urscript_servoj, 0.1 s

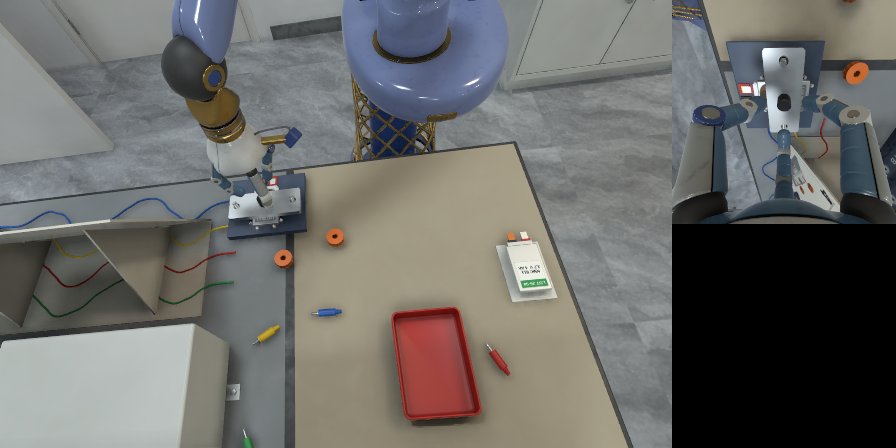R joints 51 31 7 106 -5 43 -11, 378 -321 84, 1 0 -100, 86 -51 1, 47, tips 0 -31 146, 28 16 146, -27 16 146. Torso joints 534. Base. Camera 773 -142 620, -49 -7 -87, 6 99 -12
servoj([0.8923, 0.5340, 0.1260, 1.8554, -0.0876, 0.7522, -0.1851])
rq_move(170)
set_thumb([0.000, -0.031, 0.146])
set_index([0.028, 0.016, 0.146])
set_middle([-0.027, 0.016, 0.146])
set_torso([0.534])
set_base([0.000, 0.000, 0.0000])

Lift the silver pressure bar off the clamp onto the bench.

servoj([0.8897, 0.5373, 0.1248, 1.8521, -0.0918, 0.7573, -0.1861])
set_thumb([0.000, -0.032, 0.146])
set_index([0.027, 0.015, 0.146])
set_middle([-0.026, 0.015, 0.146])
set_base([0.000, 0.000, -0.0001])
